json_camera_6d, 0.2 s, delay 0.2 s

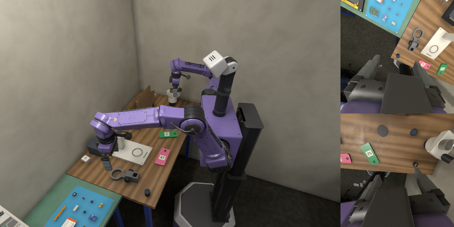R 38 -162 1472, -2 77 63, 8 -63 77, 93. L -259 199 892, -2 77 63, 6 -63 77, 94. Base. Camera 1084, 2 -77 -63
{"right": {"position": [0.038, -0.162, 1.472], "rotation": [-0.997, -0.067, 0.044, 0.077, -0.631, 0.772], "gripper": 0.093}, "left": {"position": [-0.259, 0.199, 0.892], "rotation": [-0.998, -0.055, 0.036, 0.063, -0.631, 0.774], "gripper": 0.094}, "base": [0.000, 0.000, 0.000]}

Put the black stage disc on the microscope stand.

{"right": {"position": [-0.040, -0.078, 1.508], "rotation": [-0.990, -0.125, 0.058, 0.124, -0.628, 0.768], "gripper": 0.076}, "left": {"position": [-0.259, 0.199, 0.892], "rotation": [-0.998, -0.054, 0.037, 0.063, -0.631, 0.773], "gripper": 0.094}, "base": [0.000, 0.000, 0.000]}
